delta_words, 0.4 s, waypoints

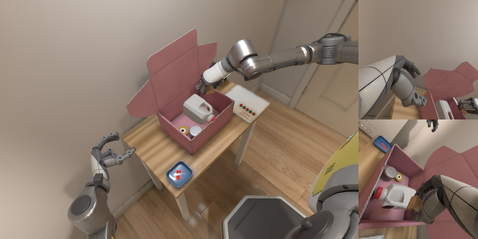R 75 673 650, -11 94 33, -94 1 -33, 40, tips 14 22 134, 26 78 136, 7 78 135, -11 47 60. L -241 575 332, 57 34 75, 80 0 -60, 65, tips 12 -10 134, 26 -91 136, 7 -91 135, -11 -43 71. Base. Camera 860, -7 81 59, 100 9 0

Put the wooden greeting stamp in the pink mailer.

R left 123 down 9 near 62 ccw 21 close 14t501518496i499491499m500492498r500500500 L right 0 open 1t500499500i500500500m500500500r500500500
